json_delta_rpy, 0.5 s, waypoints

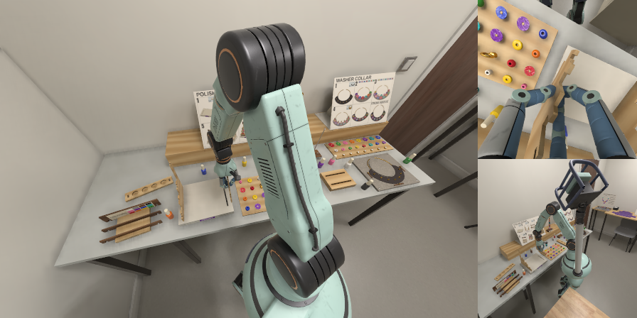R 351 -77 931, -14 4 -99, 58 81 -5, 1, tips 0 -10 145, 7 5 144, -3 5 145. Base. Head -43 49. Camera 27 157 1557, 48 -45 -75, -68 -73 0

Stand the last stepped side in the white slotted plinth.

{"arm": {"position": {"x": 6.0, "y": 22.9, "z": -27.8}, "rotation": {"roll": 1.4, "pitch": -0.6, "yaw": 6.7}, "grip": 0.23, "thumb": {"thumb_x": 0.0, "thumb_y": 27.4, "thumb_z": -18.9}, "index": {"index_x": -28.9, "index_y": -17.8, "index_z": -26.9}, "middle": {"middle_x": 29.5, "middle_y": -20.5, "middle_z": -30.9}}, "base": {"forward": 0.0, "left": -0.1, "turn_left": 0.0}, "head": {"pan": 0.1, "tilt": 0.0}}
